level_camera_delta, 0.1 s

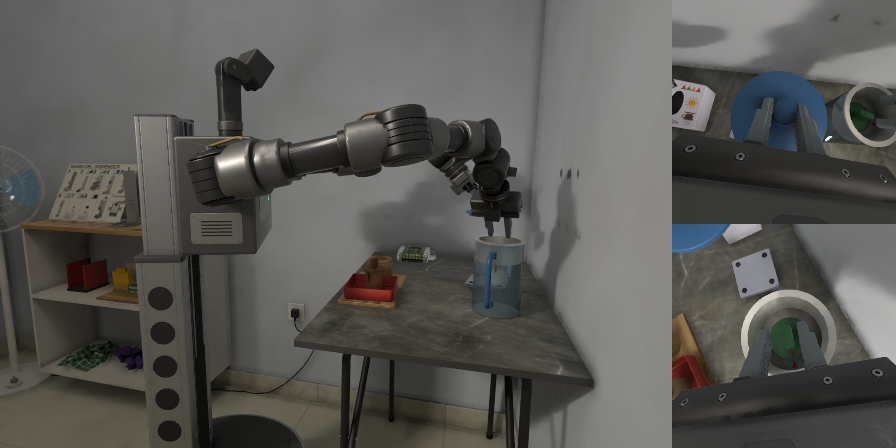R 420 196 1074, 33 81 49, 84 0 -55, 32. L 450 149 1257, 62 73 -28, -41 0 -91, 26. Base. Camera 412, 0 16 99, 100 0 0

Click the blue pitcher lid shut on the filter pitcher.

R481463471504500498540 L493501455500500500474
